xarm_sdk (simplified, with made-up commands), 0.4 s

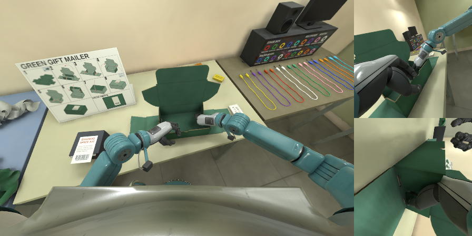R 494 -134 21, 76 0 -65, -4 100 -6, 0, tips 14 39 124, 21 51 125, 5 51 124. L 330 9 101, 6 -49 -87, -80 50 -34, 24, tips 15 -28 124, 21 -66 125, 4 -69 125. Base. Head 0 57. Camera 131 1 564, 54 0 -84, 0 -100 0
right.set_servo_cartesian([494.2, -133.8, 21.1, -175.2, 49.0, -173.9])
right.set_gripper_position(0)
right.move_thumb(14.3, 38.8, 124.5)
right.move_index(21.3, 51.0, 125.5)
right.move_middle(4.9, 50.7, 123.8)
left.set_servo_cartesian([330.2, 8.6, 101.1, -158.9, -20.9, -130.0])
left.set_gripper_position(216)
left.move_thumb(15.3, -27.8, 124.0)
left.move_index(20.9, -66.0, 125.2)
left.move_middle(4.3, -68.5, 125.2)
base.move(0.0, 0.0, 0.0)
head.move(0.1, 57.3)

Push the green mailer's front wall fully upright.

right.set_servo_cartesian([491.7, -136.9, 8.7, -174.7, 51.9, -173.5])
right.move_thumb(18.8, 68.9, 110.4)
right.move_index(19.2, 32.0, 115.9)
right.move_middle(5.0, 44.1, 120.1)
left.set_servo_cartesian([346.0, 80.4, 120.1, -167.9, -15.5, -122.3])
left.set_gripper_position(159)
left.move_thumb(15.4, -31.8, 123.7)
left.move_index(20.9, -63.1, 125.0)
left.move_middle(4.3, -64.3, 125.1)
base.move(-0.1, 0.0, 0.0)
